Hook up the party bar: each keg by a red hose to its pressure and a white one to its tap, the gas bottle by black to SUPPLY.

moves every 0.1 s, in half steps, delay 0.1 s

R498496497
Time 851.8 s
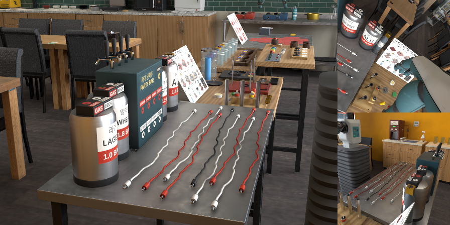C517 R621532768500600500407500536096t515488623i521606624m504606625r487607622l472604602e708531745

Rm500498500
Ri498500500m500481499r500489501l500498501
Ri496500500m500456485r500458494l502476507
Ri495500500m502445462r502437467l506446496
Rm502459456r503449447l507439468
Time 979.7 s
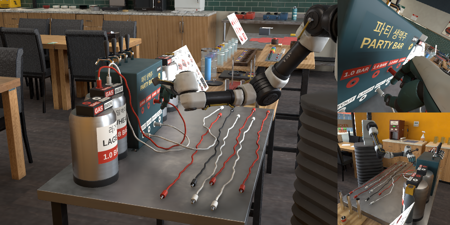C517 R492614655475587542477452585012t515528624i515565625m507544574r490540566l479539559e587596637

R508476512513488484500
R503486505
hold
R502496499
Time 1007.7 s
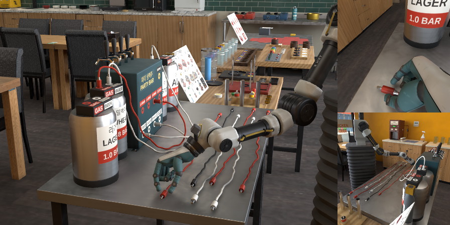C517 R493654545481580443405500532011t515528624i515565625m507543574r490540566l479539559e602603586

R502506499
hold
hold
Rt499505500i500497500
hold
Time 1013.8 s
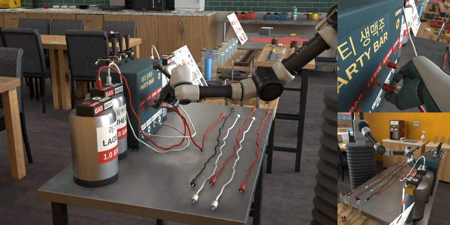C517 R486621661448583521525492596003t517534625i516560625m507545563r489543556l478542550e585591624

R494496502
R497496502
hold
Rt501511497i501490497
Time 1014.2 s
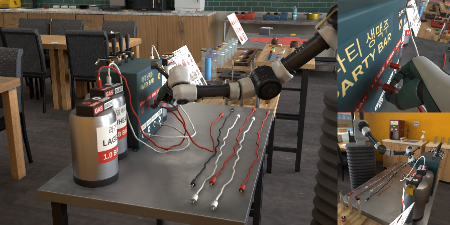C517 R485621661448583521525492596003t516534625i516560625m507545563r489543556l478542550e584590623

Rt502513496i502488496
Rt502515495i502486495
Rt502517494i503484494
Rt502518493i503482493
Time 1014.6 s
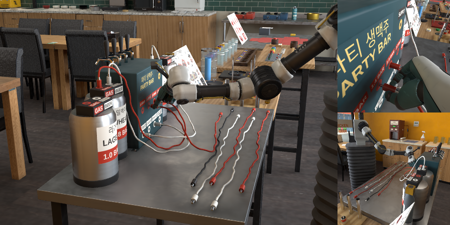C517 R485621661448583521525492596003t516535624i516560625m507545563r489543556l478542550e584590623

Rt502519493
R500494500
hold
hold
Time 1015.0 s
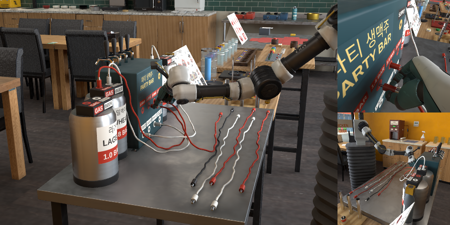C517 R485621661448583521525492596002t516535624i516560625m507545563r489543556l478542550e584590623

R499494498498502501500
hold
hold
R497496499501502502500
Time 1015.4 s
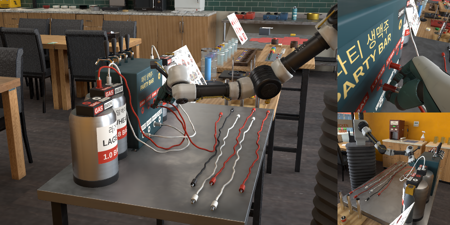C517 R485621661448583521526493596002t516535624i516560625m507545563r489543556l478542550e584590623

R496496501501504502500
R493494500501504502500
R490494499500506500500
R490496499500506500500
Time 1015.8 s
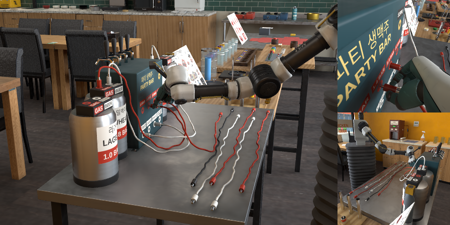C517 R484621661449583523530492595002t514535624i516560625m507545563r489543556l478542550e581588621

R489496498499506503500t505518494i503481493
hold
R494494499501500502500
R499496503500494500500
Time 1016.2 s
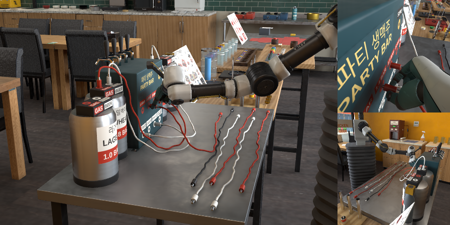C517 R483621661449582525533492594002t514535624i516560625m507545563r489543556l478542550e579586619

R504496502500488500500t506518494
R504496502
hold
hold
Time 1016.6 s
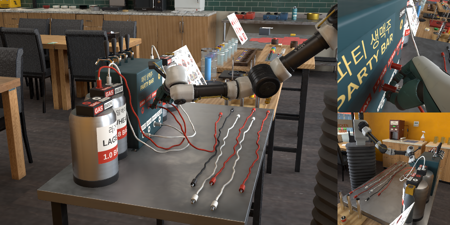C517 R484621661448583522528492596002t516535624i516559625m507545563r489543556l478542550e582588621

hold
R502496499
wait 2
Rt503515495i502487495
Rt501505499i501495499
Rt500499500i500501500
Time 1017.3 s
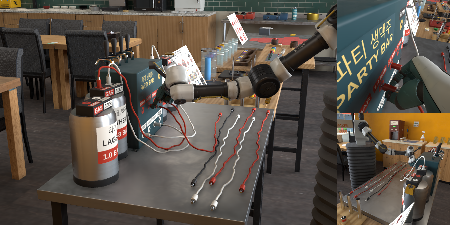C517 R484621661448583522528492596003t516534625i516560625m507545563r489543556l478542550e582588621

Rt500497500i499503500
Rt500497500i499503500
Ri500502500
Ri500500499
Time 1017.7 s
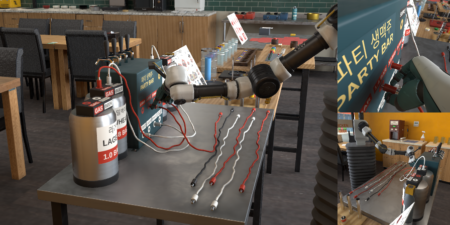C517 R483621661448583522528492596008t516531625i515563625m507545563r489543556l478542550e582588621

R504496499t500499500i500500499m500498503r500499502l500499501
R506496498i500501500m500499507r500498506l501498505
R514498496502506506500m499501506r500498504l501498507
R523500492503514512500m499500504r500499507l500499504
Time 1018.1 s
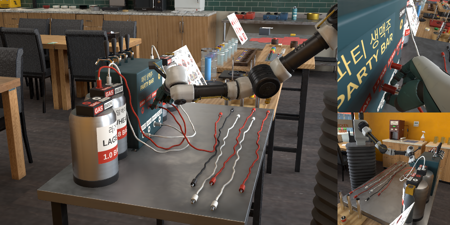C517 R484621661447582523530492595009t516530625i515564625m507544569r490541560l478540555e583589622

R528502491504516514500m500500502
R526498492503516512500m500500502r500499504l500500502
R517498493503510508500m500500502r500500502
R508496497m500500502
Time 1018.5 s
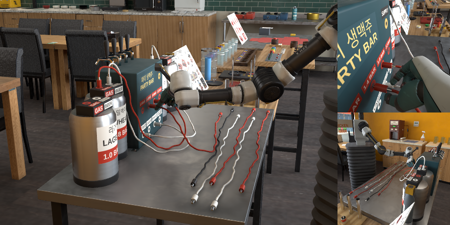C517 R489622660443576531540493591009t516530625i515564625m506544571r490540565l478540558e586592621

Rm500500502
Rm500500502
R502496499m500500502l501499501
R501498497
R501500497
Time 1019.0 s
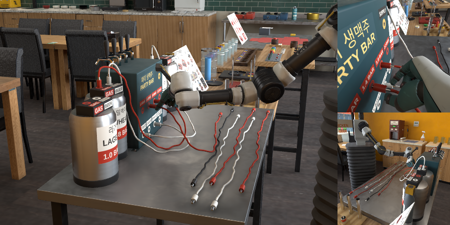C517 R489622660443576531540493591009t516530625i515564625m507543574r490541566l478540559e586592621

hold
hold
Rt499506500i500496501
R503496498
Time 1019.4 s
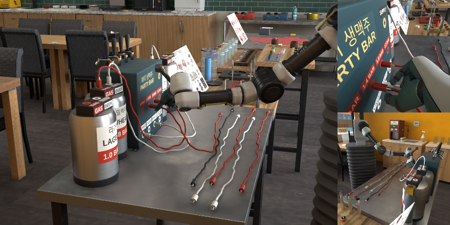C517 R488623660443576531540493591007t515531625i515563625m507543574r490541566l479539559e586592620

Rt499506500i500495500
Rt500506500i501493500
Rt500504500i501493500
Rt500500499i501493499
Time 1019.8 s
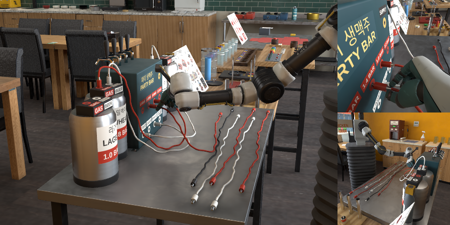C517 R488623659443576531540493591000t515537625i516557627m507543574r490541566l479539559e586592620

Rt501507498i501493498
R501492502t501513496i502488496m500500498r500500498l500500499
R499490503t502519494i503484494m500500497r500500497l501500497
R499490503t502520493i503482493m500500497
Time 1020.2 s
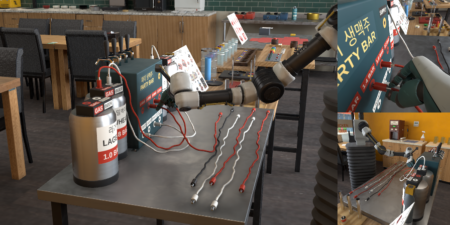C517 R488622660443576531540493591000t515538625i516555626m507543572r490541564l479539558e586592620

Rt502521493i503480492m500500497r500500497l501501497
R494494502m500500497r500500497
R488494501m500500497l500500498
R483492500m500500497r500500497l500500498
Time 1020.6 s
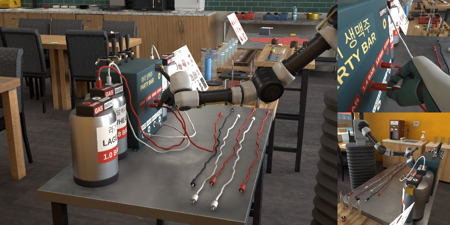C517 R488622660444577532541492591000t514541624i521556627m507543569r490540561l479540555e585591620

R480492499
R476492500i499478491m500500497r500501497l500501498
R473492499
R476494500
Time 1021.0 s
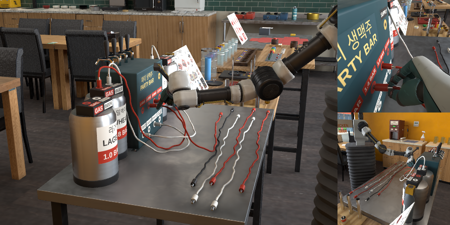C517 R487621661444577532541492591000t509541624i516557627m507544565r490541558l478541552e582589618

R480496499m500501498r500501498l500501499
hold
hold
R476494497
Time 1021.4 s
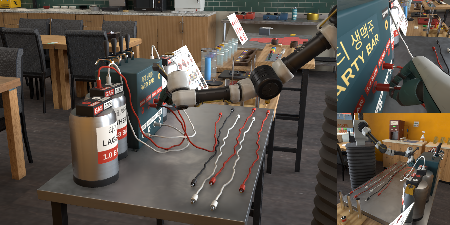C517 R487622660445577532542492591000t509542624i515558627m507545563r490542556l478542551e582589618

R474492493
R472492495
R472492497
hold
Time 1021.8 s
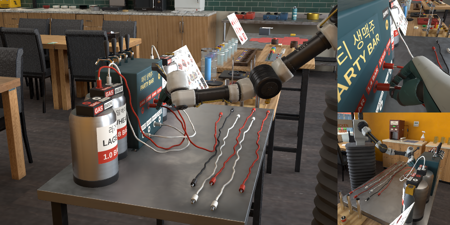C517 R486621660445577532542492590000t509543623i515559627m507545563r490542556l478542551e581588617

hold
hold
R471494496
R468492495
R466492496
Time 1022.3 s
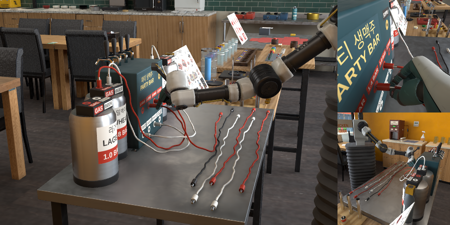C517 R486621660445577532542492590000t509543623i515560627m507545563r490542556l478542551e580587616

R470492498
hold
hold
hold
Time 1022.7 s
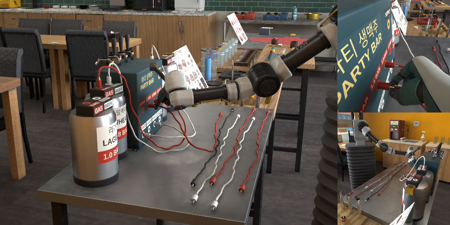C517 R485621659446577533542492590000t509543623i515560627m507545563r490542556l478542551e579586615

R480492499
R488494501
R496496501
R502496499r500501500
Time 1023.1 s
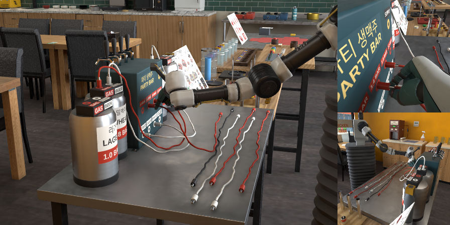C517 R485621659445577532542492591000t510543623i515560627m507545563r490542556l478542551e581588617

R501494497t506509496i503482493m500500502r500500501l501499501
Rt505497499i501495497m500497504r500499506l500500503
Rt504489500i500504498m500499506l500498504
Rt504488501i500505499m500500505r500499504l501498507
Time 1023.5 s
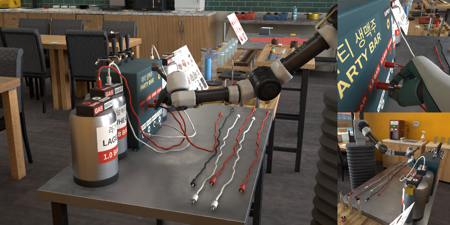C517 R486622660444576532541492591000t512540623i515559626m507543566r490541560l478541553e582590618

Rt503488501i500505499m500500504r500500502
Rt501495500i500503499m500500502r500500502
Rt500499500m500500502r500500502
R504494499t499500500i499502500m500500502r500500502
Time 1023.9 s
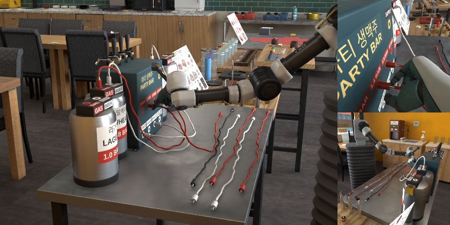C517 R485621659443576531540493591011t516528624i515565625m507543571r490541563l479539559e582590618

R512478497i499501500m499500502r500500502
R519460492502498499500m499500502
R525450490507488493500i500499500r500499501
R528448491514478486500
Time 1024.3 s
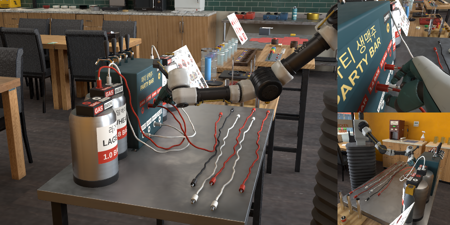C517 R487616658443576531539491592011t515528624i515566625m506543574r490541565l479539559e586592621

R532456493520472477500
R533470495524468472500
R534482494526466470500
R539486493528466469500
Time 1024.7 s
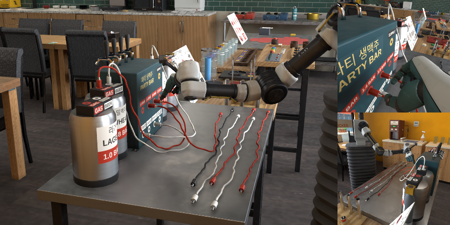C517 R494609657451581531515472595011t515528624i515566625m506543574r490540566l479539559e593597628

R543490493528466469500
R546494493528466467500
R544498494526468468500
R546498493526468468500
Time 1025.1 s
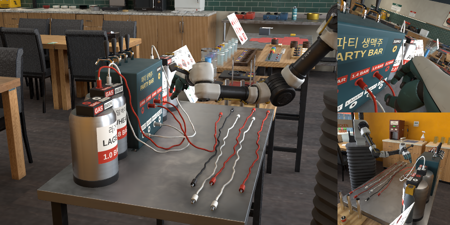C517 R503608656462585538482454587011t515528624i515566625m506543574r490540566l479539559e603600636

R543500493526470470500
R538500492523474473500
R529500493517480479500
R520500494513486487500
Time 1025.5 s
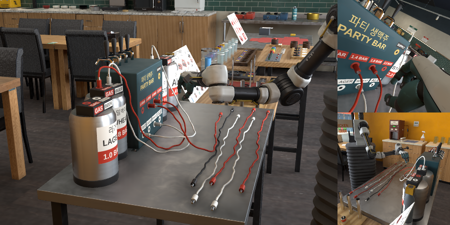C517 R512609655471584546455446571011t515528624i515566625m506543574r490540566l479539559e611601642

R511498498506494494500
hold
hold
hold
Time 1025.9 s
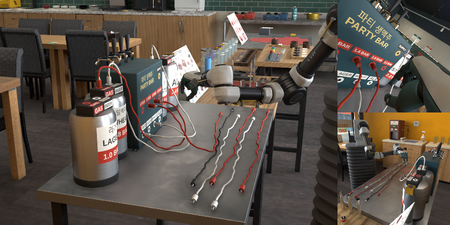C517 R514609655473584548450446567011t515528624i515566625m506543574r490540566l479539559e612601644

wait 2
B500497497
B502490489
B503479477
R498502504 B504469466
